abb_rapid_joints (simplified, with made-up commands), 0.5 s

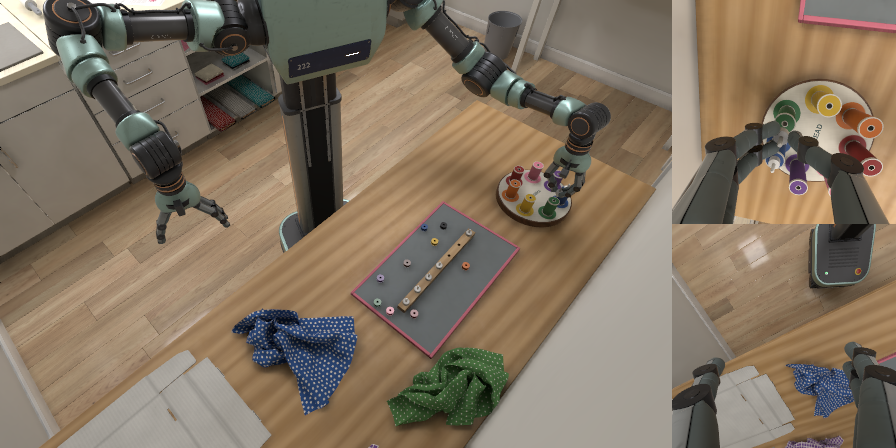R joints -19 110 112 -78 65 112, 415 -456 271, 0 0 -100, 0 100 0, 126, tips 0 -75 146, 12 74 147, -12 74 147. L joints 31 36 65 30 -96 16, 552 525 127, 8 3 -100, -86 -50 -8, 7, tips 0 12 146, 12 -12 146, -12 -12 146. Torso joints 808. Base. Camera 1097 -336 1056, -57 19 -80, 36 93 -3
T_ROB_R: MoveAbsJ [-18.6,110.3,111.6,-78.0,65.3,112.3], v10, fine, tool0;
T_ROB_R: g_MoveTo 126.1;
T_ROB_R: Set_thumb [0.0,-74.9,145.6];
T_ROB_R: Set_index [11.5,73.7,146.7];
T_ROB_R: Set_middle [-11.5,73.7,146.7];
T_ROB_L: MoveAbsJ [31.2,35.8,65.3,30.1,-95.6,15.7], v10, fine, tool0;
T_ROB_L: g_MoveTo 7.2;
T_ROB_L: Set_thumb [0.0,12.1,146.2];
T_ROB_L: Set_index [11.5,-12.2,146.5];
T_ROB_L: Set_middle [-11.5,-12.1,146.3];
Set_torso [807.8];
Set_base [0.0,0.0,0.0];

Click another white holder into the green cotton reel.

T_ROB_R: MoveAbsJ [-18.7,110.5,111.6,-77.8,65.1,112.3], v10, fine, tool0;
T_ROB_L: MoveAbsJ [30.4,34.6,62.5,29.3,-92.0,14.7], v50, fine, tool0;
T_ROB_L: g_MoveTo 0.0;
T_ROB_L: Set_thumb [0.0,5.6,143.8];
T_ROB_L: Set_index [11.5,-5.3,144.5];
T_ROB_L: Set_middle [-11.5,-9.0,145.2];
Set_base [-0.1,0.1,0.0];
